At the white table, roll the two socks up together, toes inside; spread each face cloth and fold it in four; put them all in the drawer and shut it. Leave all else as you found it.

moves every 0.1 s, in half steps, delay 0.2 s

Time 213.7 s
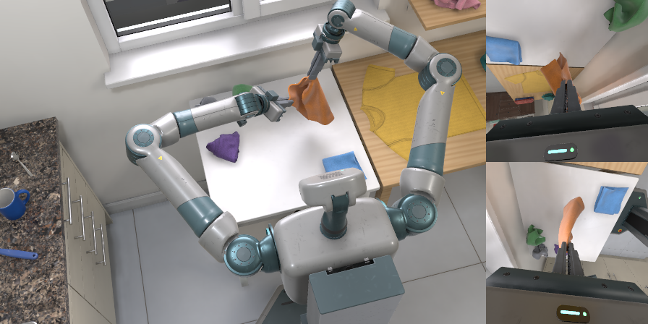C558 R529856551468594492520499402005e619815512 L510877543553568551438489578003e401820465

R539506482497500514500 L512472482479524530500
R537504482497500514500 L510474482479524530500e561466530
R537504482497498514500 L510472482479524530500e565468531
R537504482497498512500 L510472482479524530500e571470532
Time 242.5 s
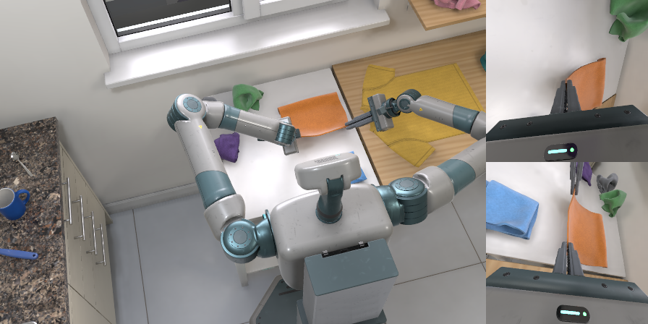C558 R564927547429569514480461590004e674864483 L512929537514585550481453586003e429827497

R507524461 L508522463504500501500e512532509
R504514474502500500500 L504514474e507520506
R501506486 L501506486e503512503
L500500492e504506501
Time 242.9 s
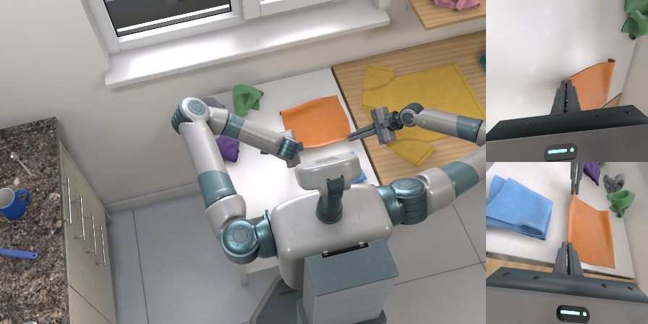C558 R566933539428568515480460590004e678864478 L514934529513584552482451585003e431834499

Le504504501
hold
hold
R498498498
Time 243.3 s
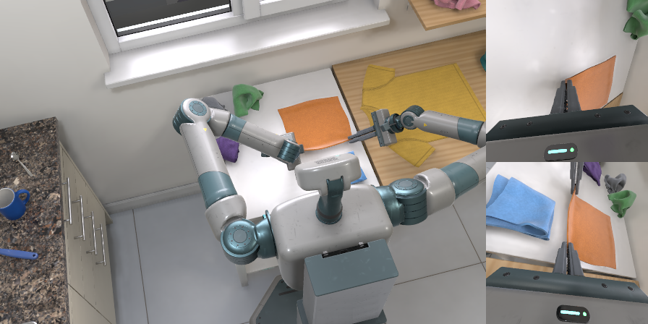C558 R566934538428568515480460589004e678864476 L514935528513584552482450585003e432836499

R498498498500500500529 L498500498500500498530
hold
L498498498
R498498498 L499500496500500500500
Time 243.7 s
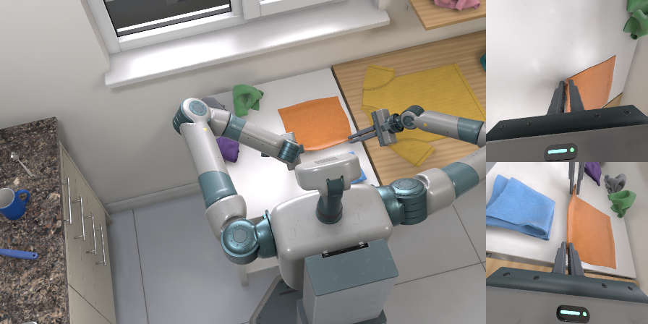C558 R566934538428568515481460589021e678864476 L514935528513584552481450585027e432835499

hold
R499496496
L499498496
R499494496
R499494496 L501496494
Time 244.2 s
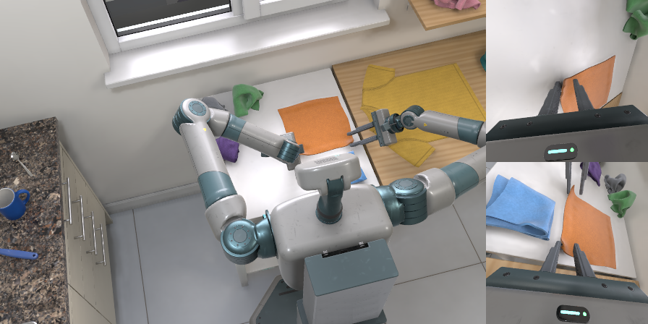C558 R566934537428568515481460589033e678864476 L514934528513584553481450584033e432836499

R499492496
L501496496
R499494496 L499496496
hold
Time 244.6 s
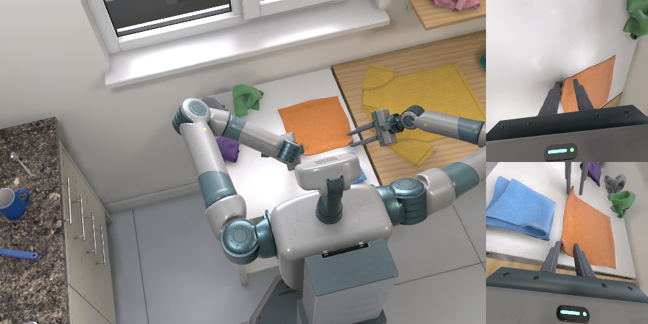C558 R566933537428568515481460589033e679863476 L514934528513584553481450585033e432835499

R499496496
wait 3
R505492497 L497492493
R510484494 L496482489
R523468491 L495466478
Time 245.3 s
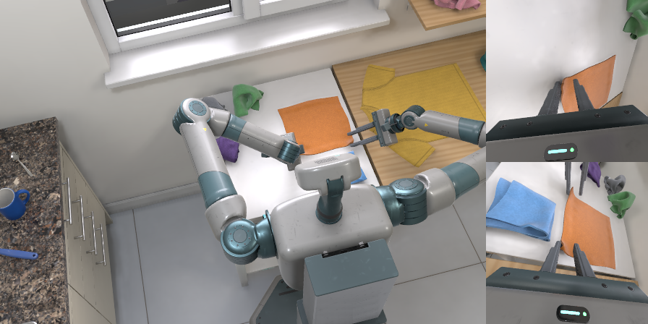C558 R566933537428568515481460589033e679863476 L514934527513584552481450585033e432835499

R529454488500500498500 L492450472
R528442494498502491500 L490440479493498505500e502434490
R516438504494504480500 L491434494486496507500e513414489
R501442525491508469500 L493436521479494512500e525406489
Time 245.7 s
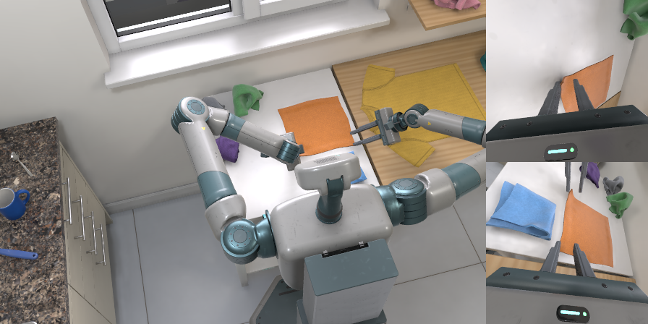C558 R569929536428568515481460589033e681861473 L514930525513584553481450585033e431832499

R487448546488510464500 L494444544475492513500
R477456567486512460500 L494452564470492514500
R470460579486512460500e414494624 L493458578470492514500
R468468587487512458500 L490466588470492514500
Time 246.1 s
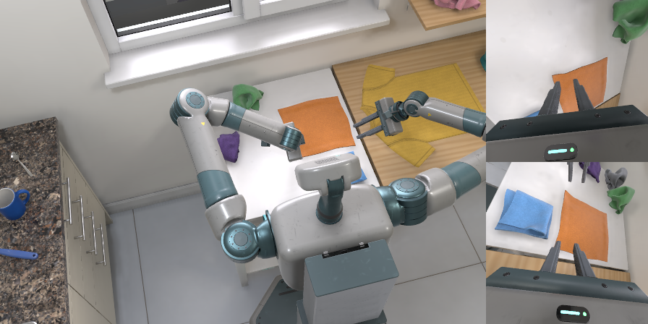C558 R571920539439578514479466592033e679858477 L512920527507589545482457588033e433819497

R467476591489510459500 L488476590471492512500
R470488589487508458500 L488486590470494507500
R471498590485506460500 L484496589469496501500
R471506592483504459500 L481506592468498497500
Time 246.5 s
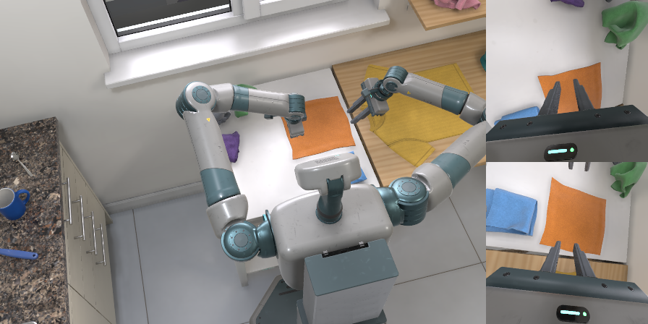C558 R566915552458590510478479595033e664857497 L511915541498596529480471594033e439813497

R470512596482502461500 L478514598469500493500e540578530
R471518594484500463500 L476518595471500493500e555584531
R473522590485500468500 L477522593473500492500e570582528
R478524581486500470500 L479522583477500495500
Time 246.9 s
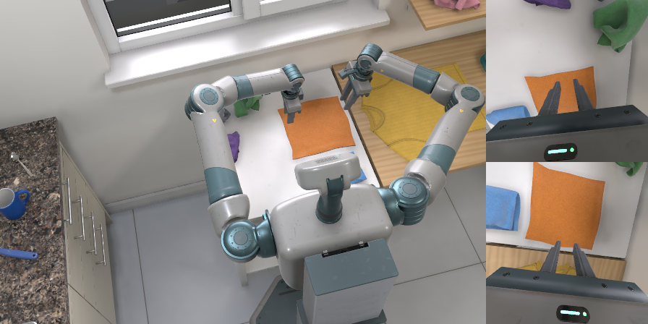C558 R562915568479598502478494597033e643854515 L509915556497599510478489597033e444822501

R479524573489502475500 L479524573480500496500
R483522556492500480500 L483520556486500497500
R489516541495500487500 L487516538490500498500
R495510521498500491500 L491508521
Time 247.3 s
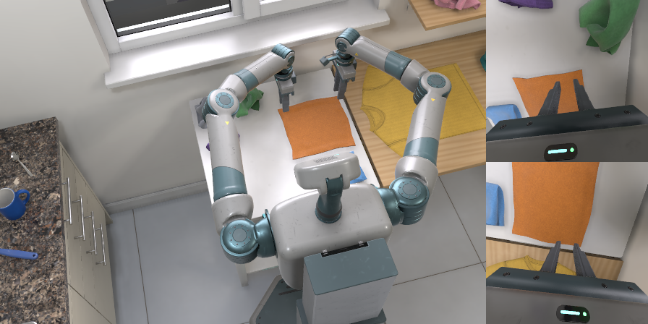C558 R558919582496600492478507597033e621852526 L505919571501600494479506597033e456835505

R498504510
hold
hold
hold
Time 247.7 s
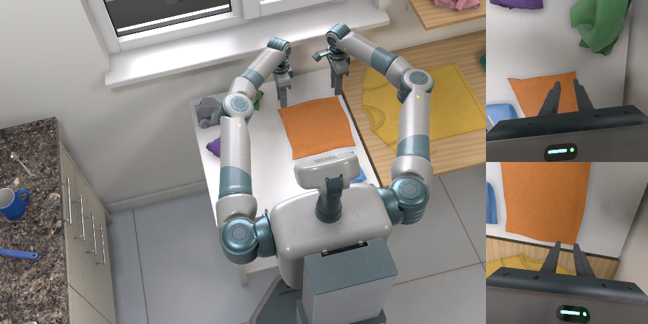C558 R557921588502599489479511597033e610852529 L504921576503599489479511597033e466842506

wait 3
R500498498
hold
hold
R498498498
hold
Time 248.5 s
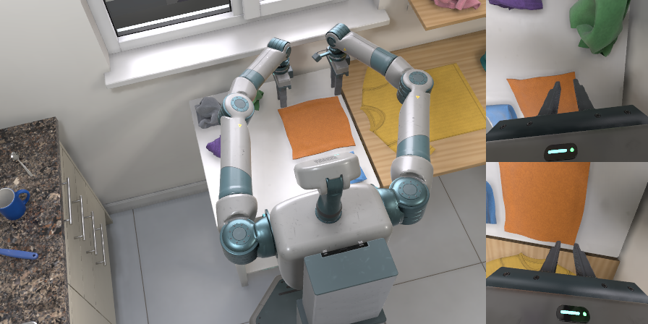C558 R557921588502599490479511597033e610852529 L504921576502599490479510597033e466841506

hold
R498500498 L498502498
R498506500 L498506498
R498516502 L498516500
R497526503 L498526502
R495536503 L499538504
R495546505 L499546504
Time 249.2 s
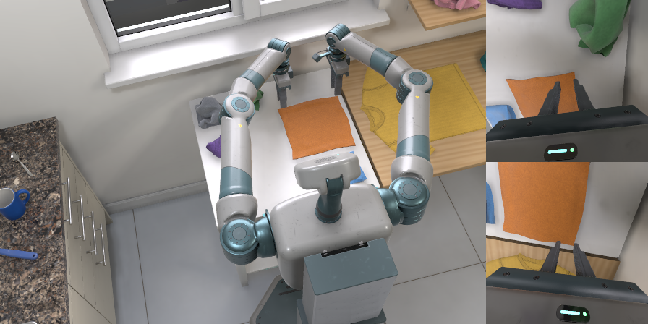C558 R557922588502599490479511597033e610853529 L504922577502599490479510597033e466842506

R497554503 L498554502
R498554502 L496554499
R498548500 L498550498
R498540498 L499540496
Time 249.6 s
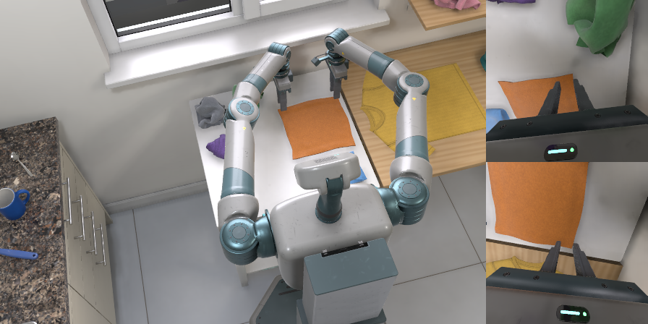C558 R556930589502599489479511597033e608857530 L504929578502599490479511597033e470848506

R498528498 L499528496
R498518498 L497518495
hold
R499504496
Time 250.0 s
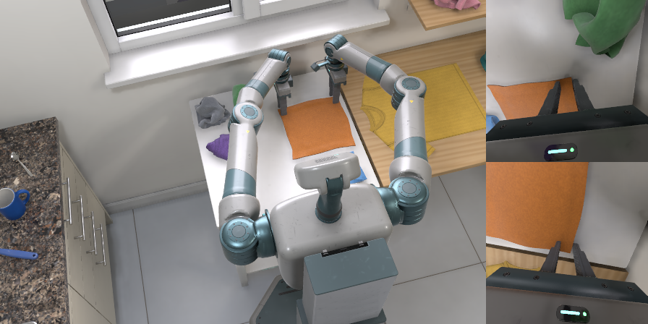C558 R556937590502599489479511597033e606860529 L504937578502599490479511597033e473854506

hold
hold
R499504496500500500495 L499502494500500500495
hold
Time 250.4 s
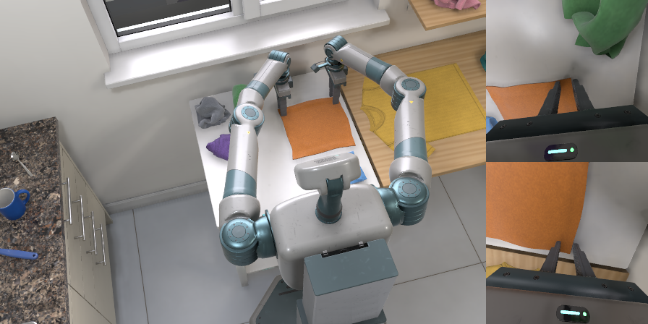C558 R556938590502599490479510597033e606861529 L504938578502599490479510597033e473855506

R500504498500500500495
L499502494498500500495
R500504498498500500495
L499502496500500500495
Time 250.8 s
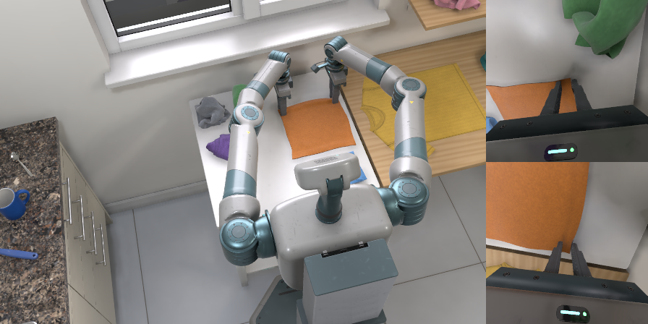C558 R556938590502600490479510597023e607861529 L504938578502600490479510597028e473855506

R498504498500500500495
L497502495502500500495
R498504498500500500495 L497502495
L497502495500500500495
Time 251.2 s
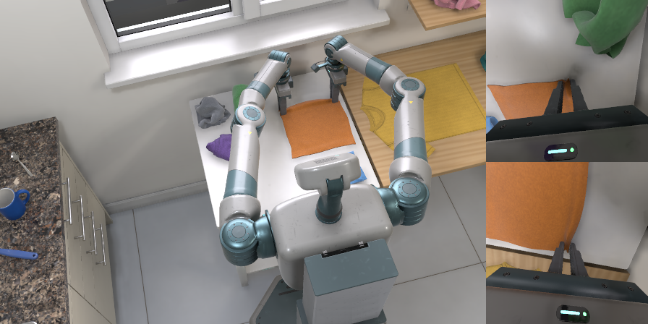C558 R556938590502599489479511597015e606861529 L504938578502599490479511597019e474855506

R500504498500500500497
L497502497500500500497
R500504498502500498497
L497502495500500500497
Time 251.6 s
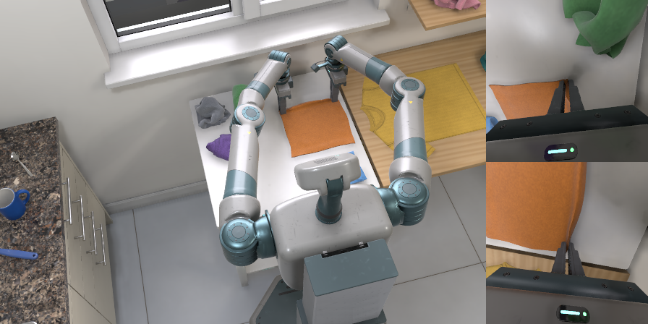C558 R556938590502599489479511597007e606861529 L504938578502599490479511597011e474855506

hold
hold
R500504498500500500500
R500504498500500500505
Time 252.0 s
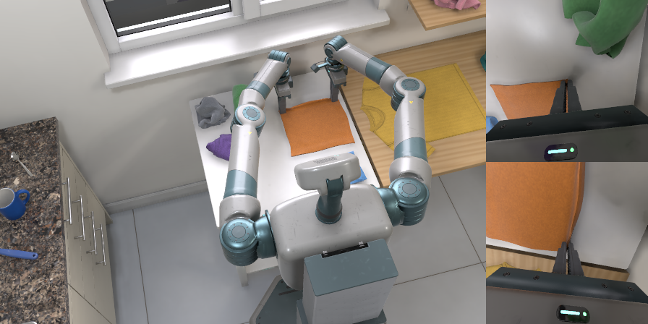C558 R556938590502599490479510597005e606861529 L504938578502599489479511597005e474855506

L497504495502500500505
hold
hold
hold
hold
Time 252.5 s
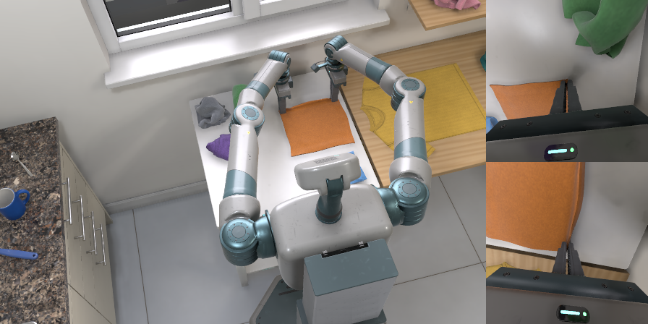C558 R556938590502599490479511597005e606861529 L504938578502599490479510597005e473855506

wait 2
R500500498 L497498495
R501492496 L497490493
R500478492 L498476489
R501462488 L499460485e483468504
R501442478502500500500 L501440478
R503428470504500501500 L503428468504500501500
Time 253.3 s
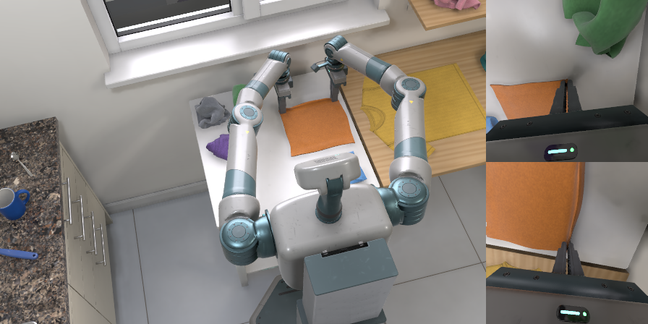C558 R556937590502599490479511597005e607860529 L504937578502599490479510597005e471854506

R505424460506500501500 L505426458506500501500
R507428452508500502500 L507428450508500500500e430426492
R509438443510500502500 L509438441510500500500
R511446435512500503500 L511448433510500500500
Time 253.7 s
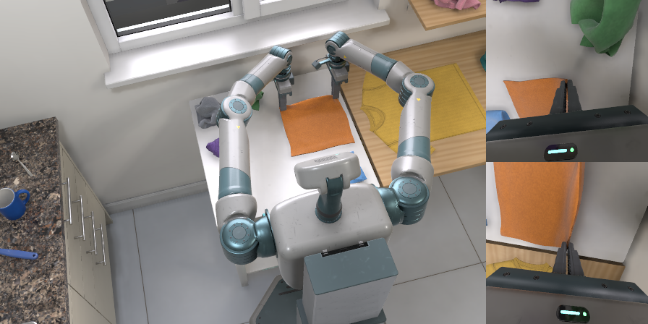C558 R556927586502600492479508597005e613855528 L504927575501600492479508597005e462843506

R514458427512500503500 L513458425512500503500
R515468423512500503500 L514468421512500503500
R516476422511500505500 L514476419512500503500e459450482
R514484419513500505500 L514484419514500503500e467450482
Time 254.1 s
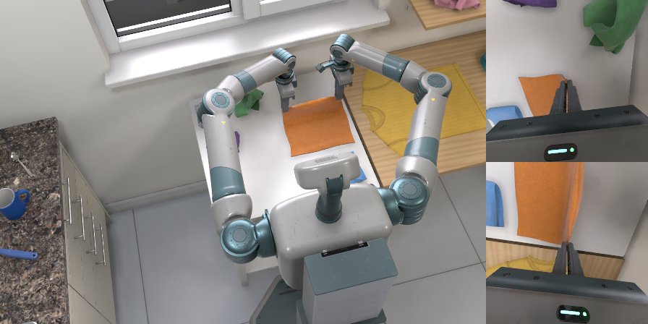C558 R558918576501600499479501598005e625852525 L506918565500600499479501598005e450831504

R514492419513500505500 L514492419514500503500e475456484
R514504419516500504500 L514502419516500504500e481460485
R514516421518500504500 L514516421516500504500e490472490
R512528427518500504500e550512468 L510528427518500504500e497480493
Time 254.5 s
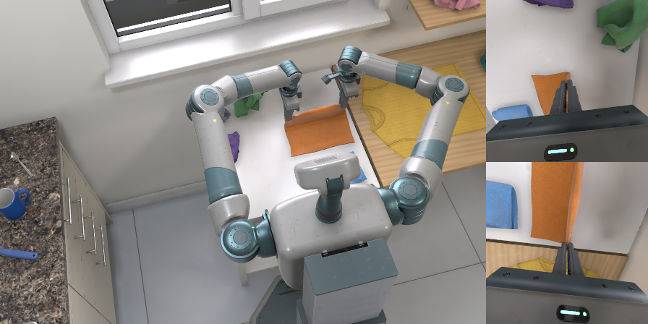C558 R561915564498600507479493597005e637851519 L509915552499600507479493597005e443821501

R510534437514500503500 L510534437516500504500e502492498
R507532450512500503500 L507532450512500503500e506498501
R504526464 L504526464508500502500e507504504
R503518476506500501500 L501518476e505506503
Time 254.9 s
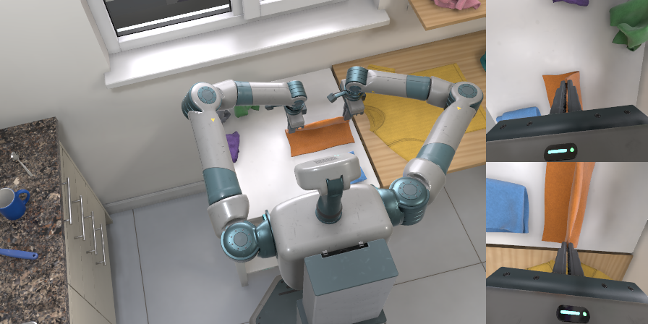C558 R563919552497599517479483596004e646853514 L511919540496599516479483596005e442817499

L501510486e503506503
L499502494502500500500
hold
R498498498
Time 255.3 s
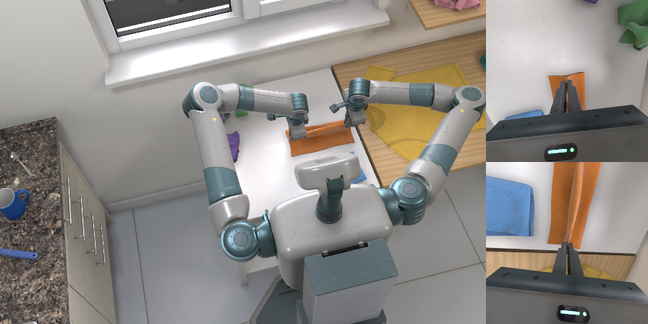C558 R564923548496598520479480596004e649854512 L512923536496598520479480596005e443817499

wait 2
R499500496 L499500496
R499502494502500500500 L499502494502500500500
R501508488504500501500 L501508488504500501500
R502512482506500501500 L502514484506500501500
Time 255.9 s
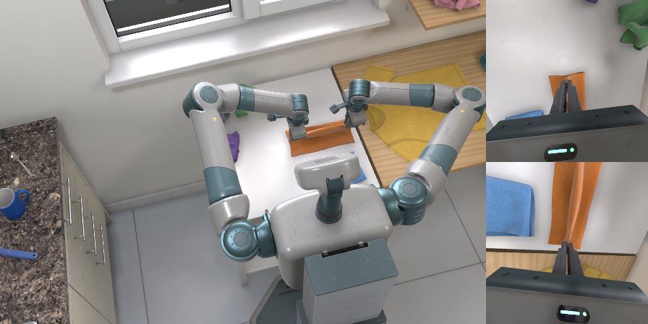C558 R564923547496598520479479596004e649854512 L512923536495598520479479596005e443817499

R503520478508500502500 L502522480508500502500
R503528476510500502500 L503530478510500502500
R503536478508500502500 L502536480510500502500
R502540480508500502500 L502540482
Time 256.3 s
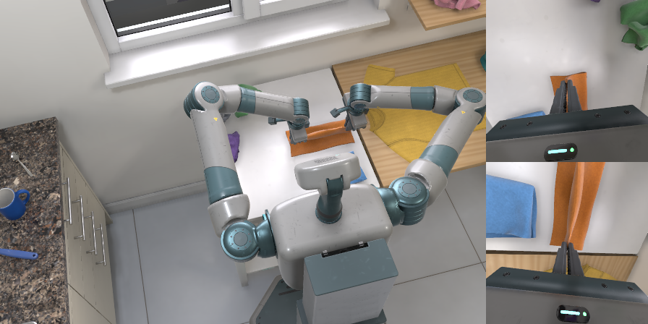C558 R564925545495597523479477595004e650856510 L512925534495597523479477595005e444817500

R501538486 L501538486
R500532490 L498532489
R499522494 L499522494502500498500
R499514496 L499514496
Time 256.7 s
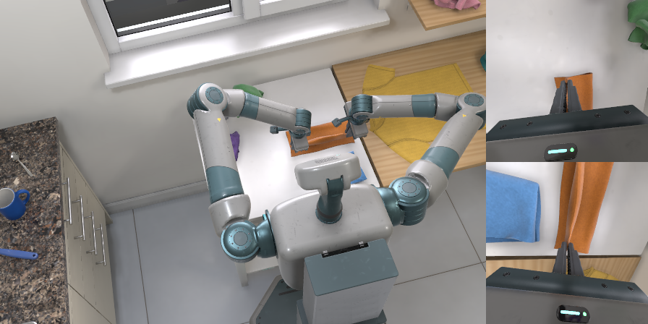C558 R565932542494596527480473594004e652860508 L513931531494596526479473594005e446821501

hold
hold
L498500498
hold
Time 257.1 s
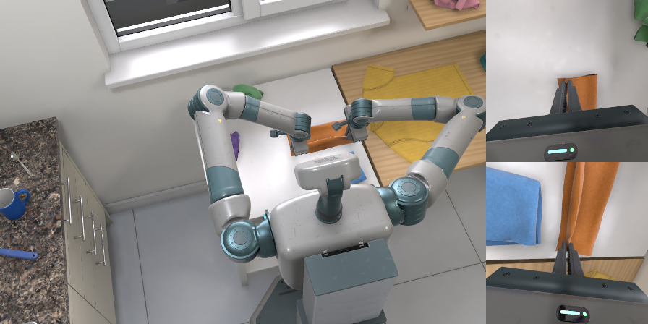C558 R565935542494596527480472594004e652862508 L513935531495596527479472594005e446823502

hold
R501500496498500498536 L498498498500500500535
Le508494500
hold
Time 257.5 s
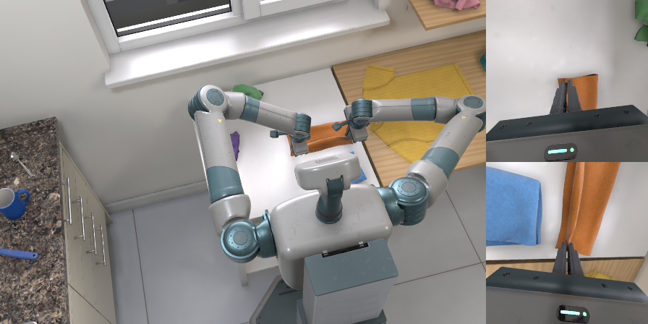C558 R565935542494596527480472594004e652862508 L513935531495596527479472594005e446823502

hold
R498496498 L498496498
L498496498
R498494498 L499494496
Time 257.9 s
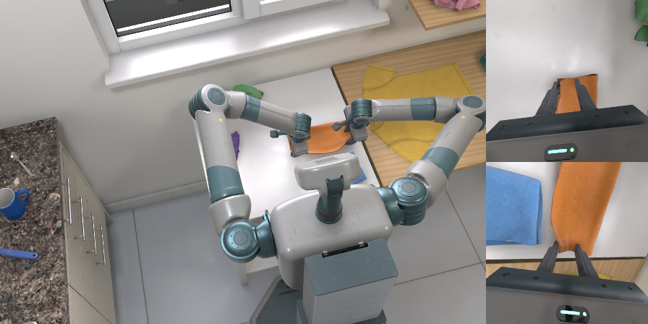C558 R565935542495596527480473594040e652862508 L513935531494596527479472594040e447822501

R499494496 L499494496
R499492496 L499494496
hold
L498496498
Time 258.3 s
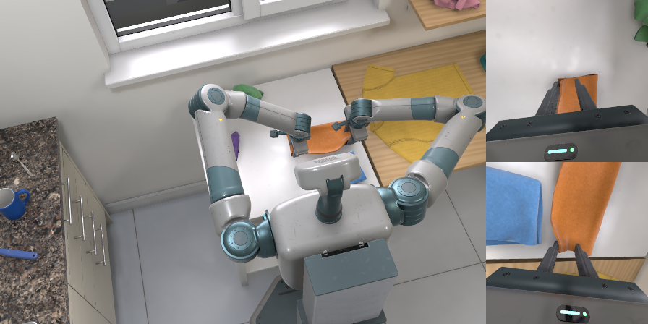C558 R565934541495596527480473594040e652862508 L513934530495596527479472594040e447822501

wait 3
R499490496 L499492496
R499480494 L499482494
R503462488 L501464488
R502448484 L499448485
